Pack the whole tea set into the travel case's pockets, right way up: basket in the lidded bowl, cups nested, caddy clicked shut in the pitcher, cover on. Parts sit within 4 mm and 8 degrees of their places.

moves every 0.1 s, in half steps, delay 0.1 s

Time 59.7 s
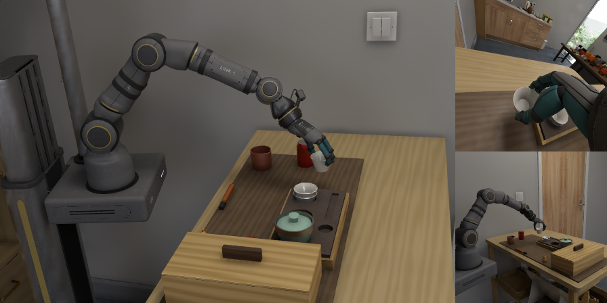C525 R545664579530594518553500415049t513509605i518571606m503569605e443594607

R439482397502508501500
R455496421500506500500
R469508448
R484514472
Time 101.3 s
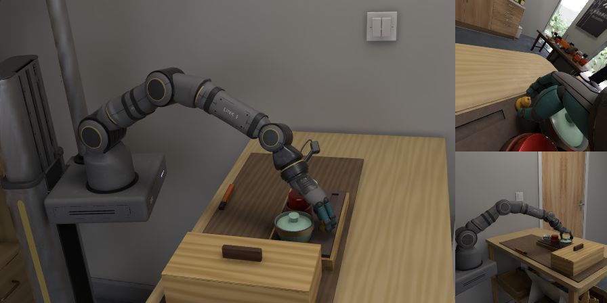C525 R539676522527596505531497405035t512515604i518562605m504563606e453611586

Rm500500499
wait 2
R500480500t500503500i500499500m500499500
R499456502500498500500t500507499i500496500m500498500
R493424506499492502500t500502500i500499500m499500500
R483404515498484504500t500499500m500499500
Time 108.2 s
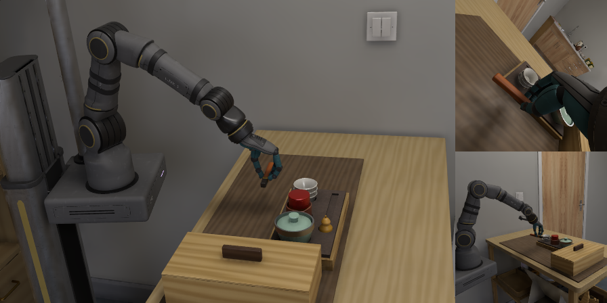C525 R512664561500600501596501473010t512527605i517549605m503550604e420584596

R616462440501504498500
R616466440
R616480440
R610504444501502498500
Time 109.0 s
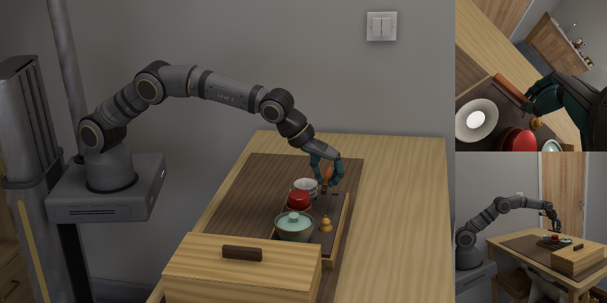C525 R544664544500600503596501471010t512527605i517549605m503550604e447606582

R507536499498500499500
R502522501
hold
R500504500
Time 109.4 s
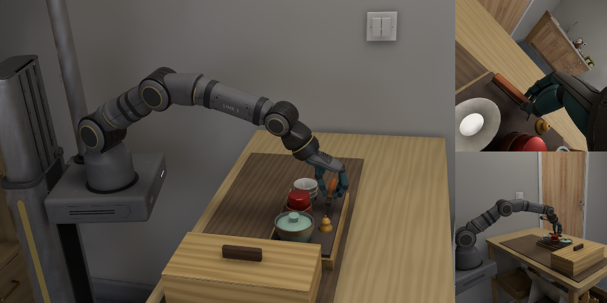C525 R546670543500600502596501470010t512527605i517549605m503550604e450611580

hold
hold
hold
R500506500496504500500
R501512498493506501500
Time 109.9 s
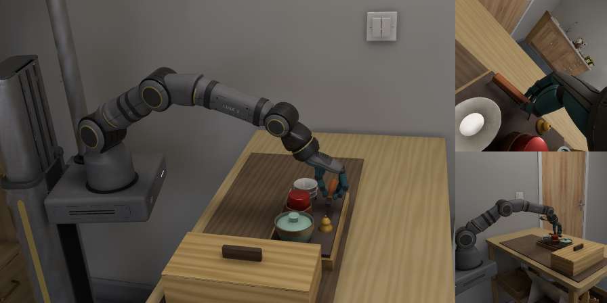C525 R546670543500600502596500470010t512527605i517549605m503550604e450611580

R503520499490506503500
R501524498490506503500
R500526500
R498522499
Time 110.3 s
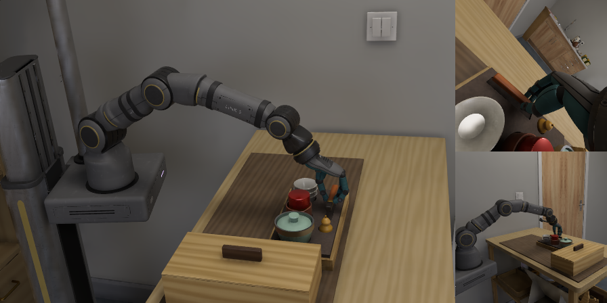C525 R546673543499600497594500467010t512527605i517549605m503550604e451611582

R500518500t501512496i500493498m500497500
R501516503
R502512505
R502510505503500499500
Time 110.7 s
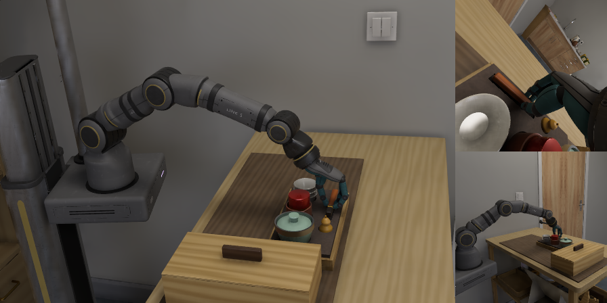C525 R546676543499600496594500467010t512528604i518550606m503551606e452611583

R501508503507500499500
R500508500510500496500
R500506500
R498504499505500498500
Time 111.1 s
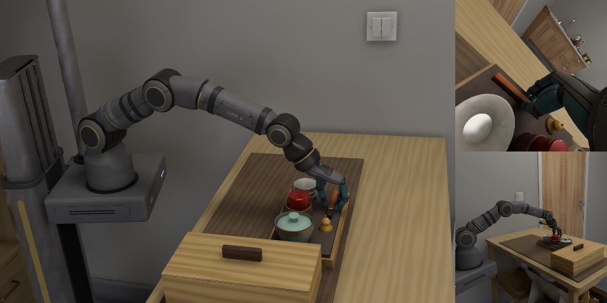C525 R546678544500600500594500467010t512528604i518550606m503551606e452612582

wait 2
R500500500
hold
Rt502510497i499491497m501496498
hold
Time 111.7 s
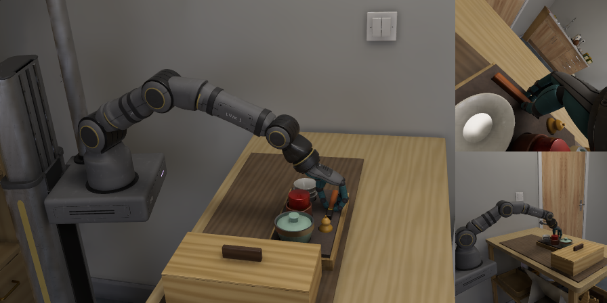C525 R546678544501600501594500467010t512528604i518550606m503551606e451612581

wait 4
R499500502
hold
hold
hold
Rt501506499i500496499m500498499
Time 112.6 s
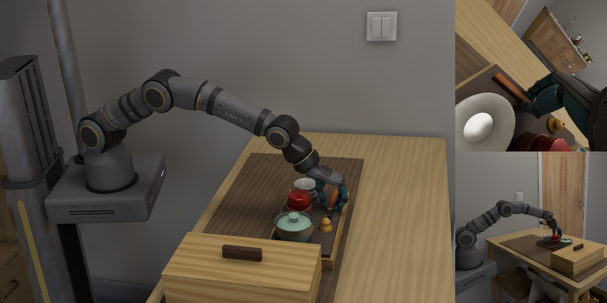C525 R546678544501600501594500467010t512528604i517549606m504551605e451612581

Rt501500500i500499500m500499500
Rt500499500i500501500m500501500
R502502501t500499500i500502500m500502500
Rt500498500i500503500m500503500
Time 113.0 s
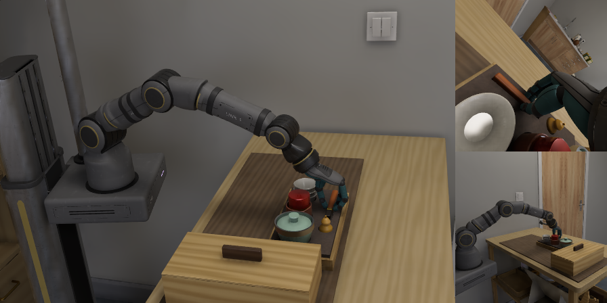C525 R546678544500600501594500467012t512526605i517550606m504551605e451612581

Rt500498500i500503500m500503500
Rt501493500i500509500m500506500
Rt501493500i500509500
Rt501493500i500509500
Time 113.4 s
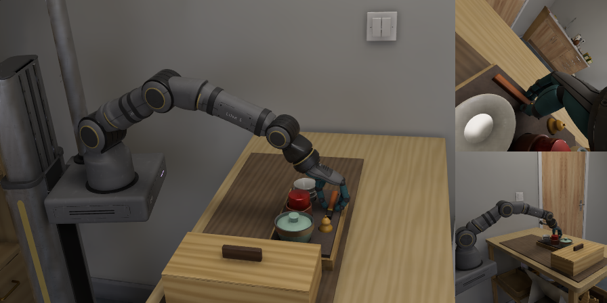C525 R546678544500600501594500467020t512523605i517555605m504556605e451612581

Rt501495499i500505499
hold
Rt501498500
Rt500499500
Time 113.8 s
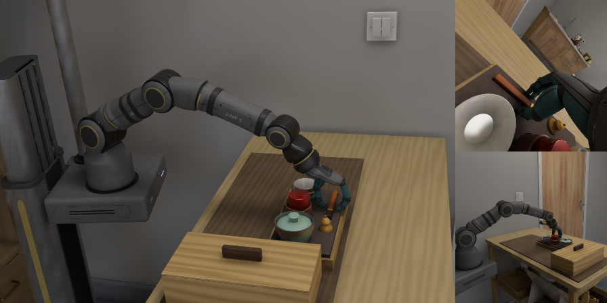C525 R546678544501600501594500467030t513517604i517562604m504558605e451612581

Rt500504500i500499500m500499500
Rt500509499i500496500m500498499
Rt500512498i500494499m500497499
R500496500i500495500
R498478499t500502500i500499500m500501500
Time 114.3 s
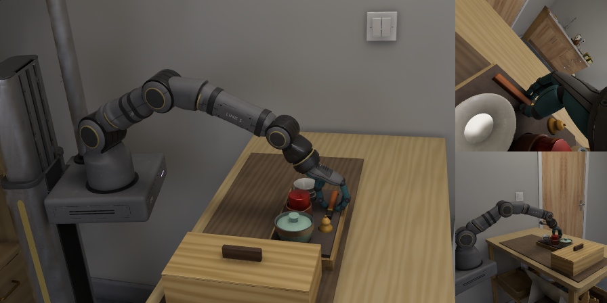C525 R546679544500600501594500467019t513526603i517557604m504556604e451612581

R497454497500502500500t500493501i500504501m500505501
R491430490500514500500t500489502i500506501m500507501
R483418482502528501500t500490502
R473420471502542501500
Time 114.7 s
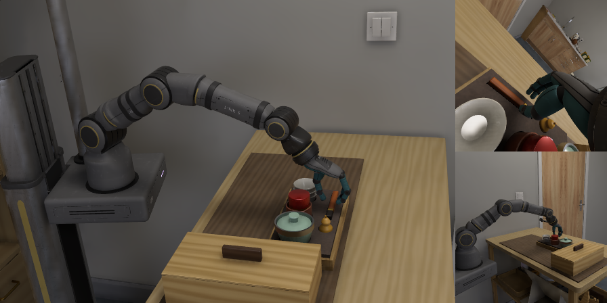C525 R545671543501600501593500463028t513520604i517561605m504561605e450610582

R464432461502548501500
R457448452502550501500t500499500
R451462445502552501500
R446472441502552501500
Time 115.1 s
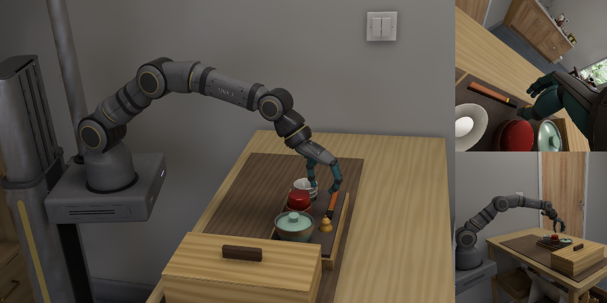C525 R540661537501600502581501441034t513516605i517562605m504562605e449605586

R443482440501552503500
R442486437501552503500
R442488437501552503500
R443490438502550501500
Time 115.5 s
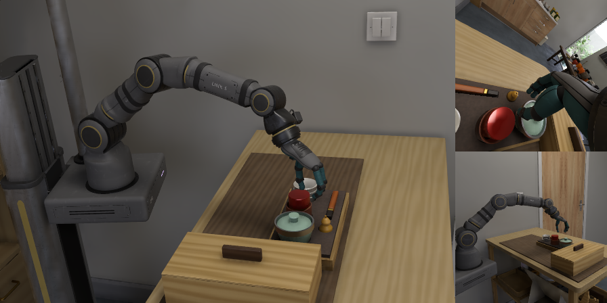C525 R531658527501600503560502420034t513516605i517562605m504562605e447603588

R443490438500550500500
R443490438500552500500
R443490438502552501500
R442490437502552501500
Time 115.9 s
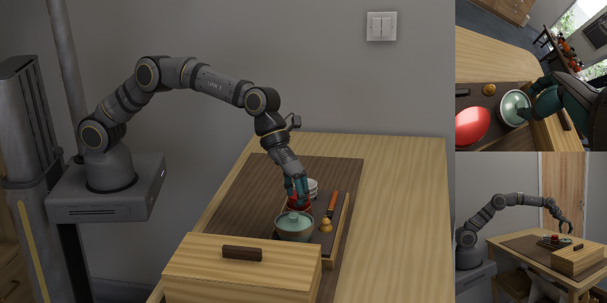C525 R522656517502600504535503407034t513516605i517562605m504562605e447603587

R441490434502550501500
R439490434502550501500
R436488430502550501500
R432488424502550501500
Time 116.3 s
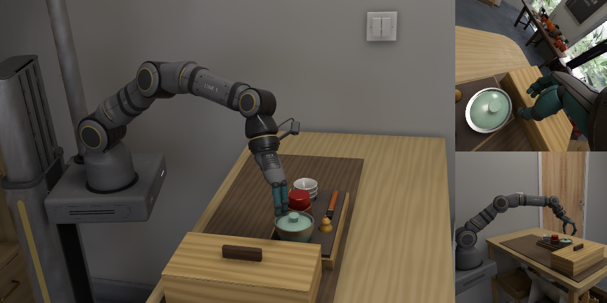C525 R512655507503600505508504400034t513516605i517562605m504562605e448606584

R424490417500550500500
R418496410500546500500
R418504410500540500500
R434518430500528500500
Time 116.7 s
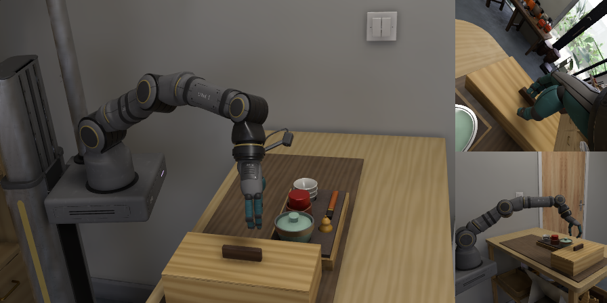C525 R500653493504600504481505402034t513516605i517562605m504562605e448612577

R456528454
R477526477
R489518489
R496510494500500500500
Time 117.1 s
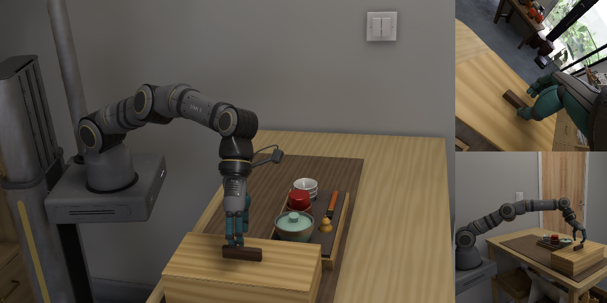C525 R493657485505600504472505404034t513516605i517562605m504562605e447616570

R499504497
hold
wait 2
R500516500
R500532500
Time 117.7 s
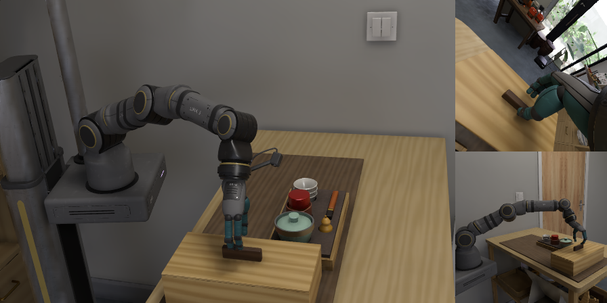C525 R493658485505600504472505404034t513516605i517562605m504562605e447617570

R500544500
R499546502
R499534502
hold
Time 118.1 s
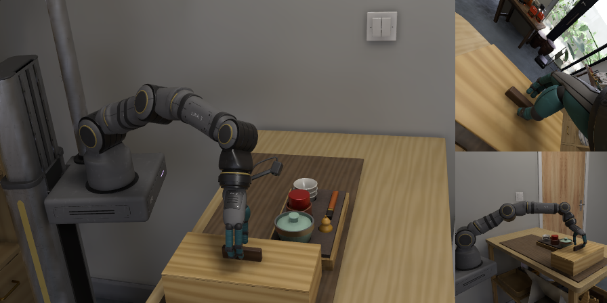C525 R493664485505600504472505404034t513516605i517562605m504562605e447617571

hold
hold
hold
Rt501507500i500494500m500494500
Rt500510500i502495501m499495501
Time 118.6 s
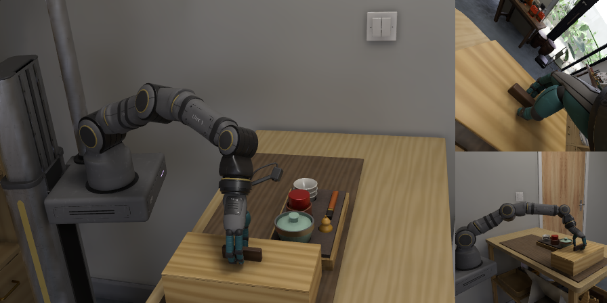C525 R493666485505600504472505404034t513516605i517562605m504562605e448617572

Rt500511500i501493500m499492499
Rt501511499i500492498m500492497
Rt502512498i499491498m500491497
Rt502513498i500492498m500492498
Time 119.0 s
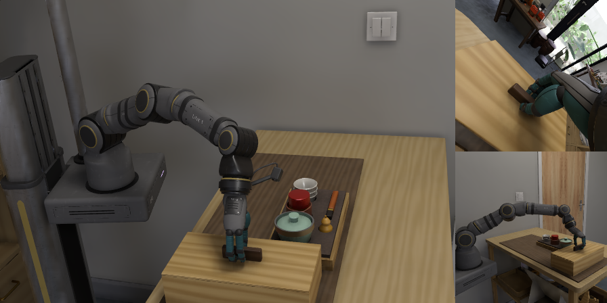C525 R493666485505600504472505404015t513527605i518554605m503554604e448616572

Rt501515496i500493498m500493498
Rt501516495i500492497m501492497
Rt500516495i499491497
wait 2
R500486500m500493497
R500470500
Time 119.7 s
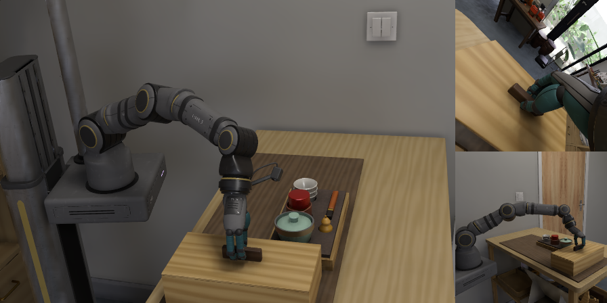C525 R493666485505600504472505404009t513529605i518550604m504550604e448616572

R502444501
R503422503500498500500
R506398507500488500500
R508386512500478500500
